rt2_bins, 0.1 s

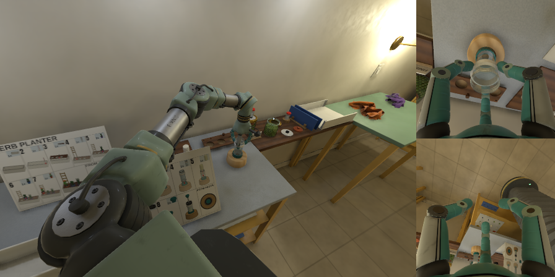R 546 -350 299, 0 0 -100, -88 48 0, 55, tips 0 -36 147, 31 18 147, -31 18 147. L 626 354 141, 1 -1 -100, -91 -41 0, 48, tips 0 31 145, 28 -16 146, -29 -16 146. Base. Head 44 40. Camera 88 60 671, 54 54 -64, 70 -71 0

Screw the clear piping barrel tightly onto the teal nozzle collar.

0 128 128 128 128 128 128 156 128 128 128 128 128 128 128 128 128 128 128 130 128 128 127 190 128 132 129 133 125 130 123 125 130 128 128 128 128 128
